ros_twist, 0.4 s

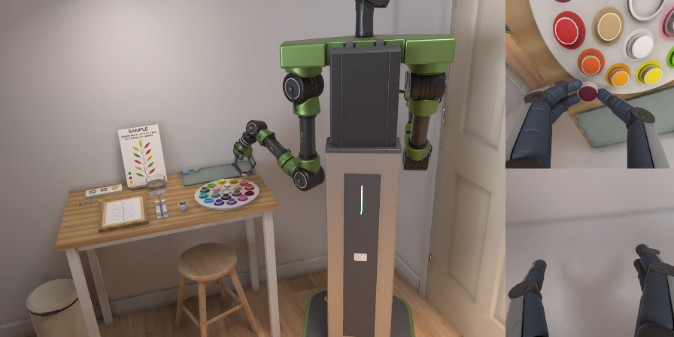R 618 -221 1156, 99 0 -12, 12 0 99, 126, tips 0 -75 146, 12 74 147, -12 74 147. L 280 533 862, 6 3 -100, -1 100 3, 21, tips 0 18 144, 12 -20 146, -12 -20 147. Base. Camera -1658 30 1746, 89 21 -40, 20 -98 -7

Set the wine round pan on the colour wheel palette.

right_twist: {linear: {x: 0.000, y: -0.001, z: 0.000}, angular: {x: 0.00, y: 0.00, z: 0.00}}
right_gripper: {position: 0.126}
right_thumb: {thumb_x: 0.000, thumb_y: 0.000, thumb_z: 0.000}
right_index: {index_x: 0.000, index_y: 0.000, index_z: 0.000}
right_middle: {middle_x: 0.000, middle_y: 0.000, middle_z: 0.000}
left_twist: {linear: {x: -0.197, y: -0.071, z: -0.001}, angular: {x: 0.00, y: 0.00, z: -0.04}}
left_gripper: {position: 0.007}
left_thumb: {thumb_x: 0.000, thumb_y: 0.000, thumb_z: 0.000}
left_index: {index_x: 0.000, index_y: 0.000, index_z: 0.000}
left_middle: {middle_x: 0.000, middle_y: 0.000, middle_z: 0.000}
cmd_vel: {linear: {x: 0.000, y: 0.000}, angular: {z: 0.000}}
